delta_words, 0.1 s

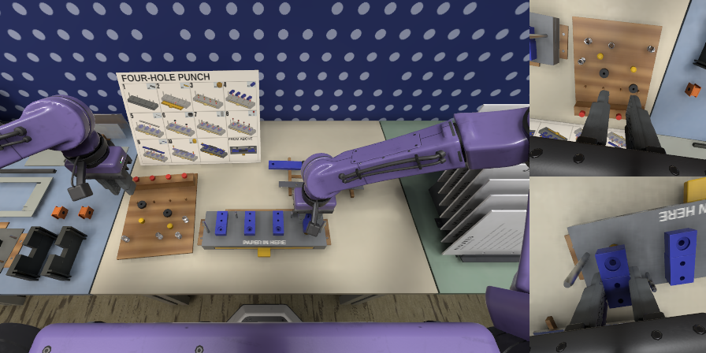R 119 636 278, 0 100 0, -100 0 0, 30. L -327 498 290, 0 100 0, -100 0 0, 23. Base. Head 0 57. Camera 716, 0 84 54, 100 0 0

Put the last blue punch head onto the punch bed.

R down 15 close 30 L right 0 B500500500
